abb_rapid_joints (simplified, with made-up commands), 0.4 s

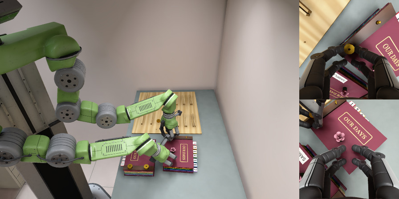R joints -56 39 17 31 39 -67 71, 405 422 67, 3 58 -82, 100 -5 0, 12, tips 18 -14 146, 18 14 147, -18 14 147, -18 -15 147. L joints 56 -19 69 53 133 130 -110, 310 532 64, 0 0 -100, 99 -12 0, 19, tips 19 17 147, 18 -18 146, -18 -11 144, -18 12 144. Torso joints 693. Base. Camera 864 -87 904, -61 55 -57, 70 71 -7
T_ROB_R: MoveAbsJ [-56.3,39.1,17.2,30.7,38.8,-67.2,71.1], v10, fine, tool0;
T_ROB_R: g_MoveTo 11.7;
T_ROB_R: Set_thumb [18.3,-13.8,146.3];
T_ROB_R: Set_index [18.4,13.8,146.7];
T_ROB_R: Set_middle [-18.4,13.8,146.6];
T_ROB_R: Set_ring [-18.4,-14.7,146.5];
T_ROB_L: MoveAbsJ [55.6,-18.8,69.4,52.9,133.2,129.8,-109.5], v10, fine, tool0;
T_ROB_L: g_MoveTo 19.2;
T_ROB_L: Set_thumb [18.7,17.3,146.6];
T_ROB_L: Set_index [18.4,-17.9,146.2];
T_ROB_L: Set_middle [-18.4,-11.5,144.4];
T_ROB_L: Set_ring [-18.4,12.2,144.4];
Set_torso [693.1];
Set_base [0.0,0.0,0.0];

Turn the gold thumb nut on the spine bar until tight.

T_ROB_R: MoveAbsJ [-56.2,39.3,16.7,30.4,38.8,-66.8,70.8], v10, fine, tool0;
T_ROB_R: g_MoveTo 12.1;
T_ROB_R: Set_index [18.4,14.5,146.1];
T_ROB_R: Set_middle [-18.4,17.9,148.2];
T_ROB_R: Set_ring [-18.4,-17.7,148.5];
T_ROB_L: MoveAbsJ [57.7,-21.1,76.4,45.3,135.9,125.5,-158.5], v80, fine, tool0;
T_ROB_L: g_MoveTo 3.9;
T_ROB_L: Set_thumb [18.7,9.5,143.7];
T_ROB_L: Set_index [18.4,-8.9,143.2];
T_ROB_L: Set_middle [-18.4,-8.0,142.7];
T_ROB_L: Set_ring [-18.4,10.0,143.2];
